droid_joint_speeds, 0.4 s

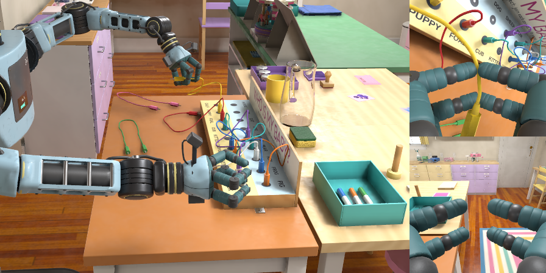R joints 110 84 -122 99 -40 -20 -138, 642 -458 226, 100 0 0, 0 -100 1, 19, tips 19 -18 109, 19 18 109, -19 18 109, -19 -18 109. L joints 109 67 -107 99 -75 50 -30, 586 257 159, 50 -41 -76, 36 -70 62, 0, tips 19 7 109, 19 -8 109, -19 -4 106, -19 5 106. Torso joints 562. Base. Camera 462 -1283 696, 9 90 -42, 100 -9 2

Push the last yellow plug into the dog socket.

[0.01, 0.00, 0.00, 0.00, 0.02, 0.00, -0.01, 0.83, 0.000, 0.000, 0.000, 0.000, 0.000, 0.000, 0.000, 0.000, 0.000, 0.000, 0.000, 0.000, -0.42, 0.07, 0.11, 0.06, 0.40, -1.19, -0.99, 1.00, 0.000, 0.000, 0.000, 0.000, 0.000, 0.000, 0.000, 0.000, 0.000, 0.000, 0.000, 0.000, -0.002, 0.000, 0.000, 0.000]
